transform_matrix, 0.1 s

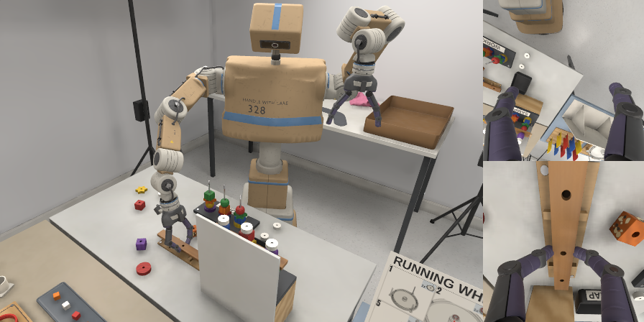R 549 -274 831, 13 22 -97, -86 51 0, 23, tips 0 -21 145, 0 19 145. L 377 250 1237, 3 0 -100, -1 100 0, 126, tips 0 75 146, 0 -74 147. Base. Camera 1358 -2 1630, -87 -8 -49, -10 99 1
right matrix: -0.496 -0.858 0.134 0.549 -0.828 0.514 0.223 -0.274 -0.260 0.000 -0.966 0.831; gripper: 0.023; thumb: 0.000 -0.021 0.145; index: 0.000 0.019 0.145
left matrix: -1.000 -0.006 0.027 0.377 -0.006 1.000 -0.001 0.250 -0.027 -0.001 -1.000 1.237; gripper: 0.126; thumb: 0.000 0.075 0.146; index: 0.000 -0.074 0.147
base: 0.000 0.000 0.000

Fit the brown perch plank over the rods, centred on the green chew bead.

right matrix: -0.496 -0.858 0.134 0.544 -0.828 0.514 0.223 -0.271 -0.261 -0.001 -0.965 0.858; gripper: 0.009; thumb: 0.000 0.006 0.132; index: 0.000 -0.018 0.125
left matrix: -1.000 -0.006 0.027 0.376 -0.006 1.000 -0.002 0.250 -0.027 -0.002 -1.000 1.237
